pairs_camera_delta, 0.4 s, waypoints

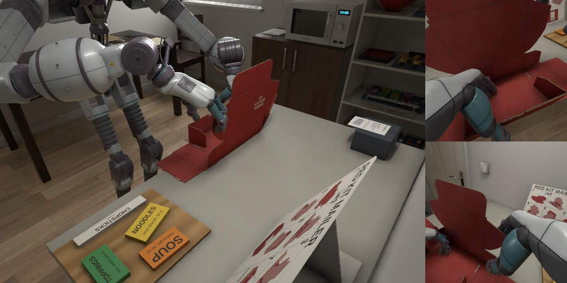R -14 -63 830, 22 58 79, 85 28 -45, 61, tips 21 17 153, 30 99 155, 6 99 155. L 55 -75 1083, -35 82 45, -72 -55 43, 96, tips 22 5 152, 30 -115 155, 6 -108 152. Base. Camera 565, -2 -84 -54

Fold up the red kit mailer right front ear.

R: position x=+25 y=+20 z=-15 rotation rx=+3.0 ry=-1.9 rz=+0.5 grip=-1 thumb thumb_x=+0 thumb_y=+0 thumb_z=+0 index index_x=+0 index_y=-1 index_z=+0 middle middle_x=+0 middle_y=+0 middle_z=+0 | L: position x=-2 y=+9 z=+7 rotation rx=+1.2 ry=-1.0 rz=+1.6 grip=-3 thumb thumb_x=+0 thumb_y=-5 thumb_z=+1 index index_x=+0 index_y=+1 index_z=+0 middle middle_x=-1 middle_y=-3 middle_z=+2 | base forward=+0 left=+0 turn_left=+0.0
